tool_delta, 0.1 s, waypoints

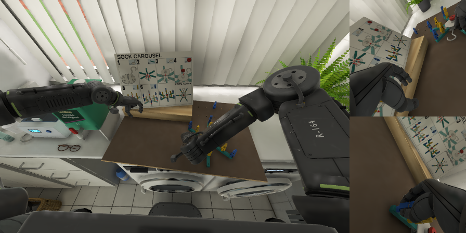R 62 529 269, 20 98 7, -23 -3 97, 5, tips 12 29 104, 21 46 106, 5 49 105, -9 36 47, -18 35 43. L -199 441 401, 0 100 0, -73 0 -68, 36, tips 12 -15 104, 20 -63 105, 6 -64 105, -8 -34 55, -18 -33 50. Base. Head 2 49. Camera 586, 0 76 65, 100 0 0

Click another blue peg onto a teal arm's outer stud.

R501499510501500499495t504521491i497488495m499491496r501499500l501499501 L500500500500500500499t500500500m500500500r500500500l500500499 B500500500 E499500
